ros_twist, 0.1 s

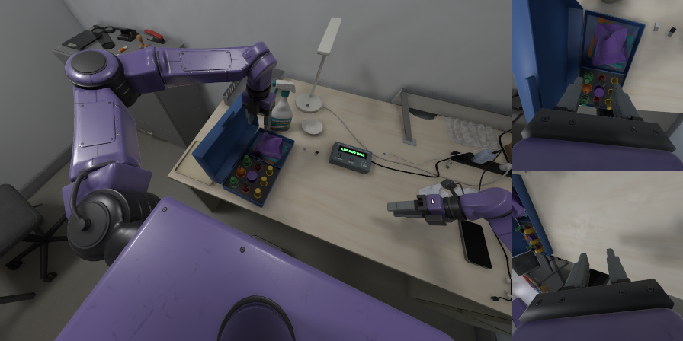R 449 -339 119, -6 56 -82, 7 -82 -57, 34. L 513 205 236, 2 -1 -100, -3 -100 1, 54. Base. Head 25 62. Camera 108 27 698, 43 20 -88, 42 -91 0

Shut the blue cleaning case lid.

right_twist: {linear: {x: 0.000, y: 0.000, z: 0.000}, angular: {x: 0.00, y: 0.00, z: 0.00}}
right_gripper: {position: 0.034}
left_twist: {linear: {x: -0.054, y: 0.119, z: 0.096}, angular: {x: -0.12, y: 0.07, z: 0.02}}
left_gripper: {position: 0.059}
cmd_vel: {linear: {x: 0.000, y: 0.000}, angular: {z: 0.00}}
head: {pan: 0.00, tilt: 0.00}
